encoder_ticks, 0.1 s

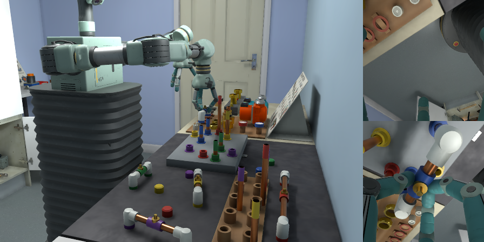R joints 95 -4 -93 75 -120 106 43, 496 109 154, 3 0 -100, -100 -4 -3, 15, tips 0 -20 146, 6 11 141, -6 11 141. L joints 112 68 -97 135 -113 115 -61, 334 303 216, 0 0 -100, 0 -100 0, 142, tips 0 82 147, 71 -41 147, -71 -41 147. Torso joints 325. Base. Camera 857 -1140 441, -33 91 -25, 94 34 0
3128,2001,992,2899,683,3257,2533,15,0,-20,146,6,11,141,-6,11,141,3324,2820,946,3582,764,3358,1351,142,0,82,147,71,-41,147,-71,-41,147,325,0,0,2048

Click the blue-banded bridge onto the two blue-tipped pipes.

3124,2001,991,2900,681,3255,2537,0,0,5,133,-9,-6,128,9,-5,128,3324,2820,946,3582,764,3358,1351,142,0,82,147,71,-41,147,-71,-41,147,325,0,0,2048
